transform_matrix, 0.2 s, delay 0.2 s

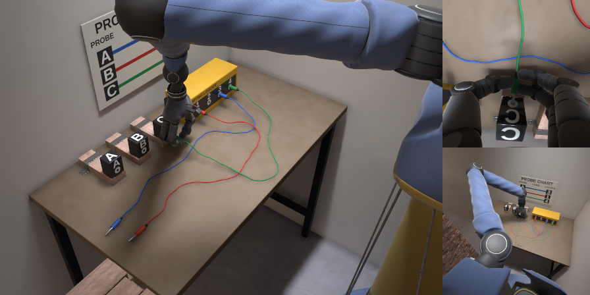R 217 -847 44, 1 1 -100, 99 14 1, 5, tips 0 -15 158, 15 11 160, -15 13 160. Base. Camera 962 -31 979, -57 -49 -66, -66 75 1
matrix: -0.140 0.990 0.014 0.217 0.990 0.140 0.007 -0.847 0.005 0.015 -1.000 0.044; gripper: 0.005; thumb: 0.000 -0.015 0.158; index: 0.015 0.011 0.160; middle: -0.015 0.013 0.160
base: 0.000 0.000 0.000

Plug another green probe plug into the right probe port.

matrix: -0.140 0.990 0.014 0.217 0.990 0.140 0.006 -0.858 0.004 0.015 -1.000 0.044; gripper: 0.000; thumb: 0.000 -0.002 0.151; index: 0.015 0.001 0.154; middle: -0.015 0.001 0.154
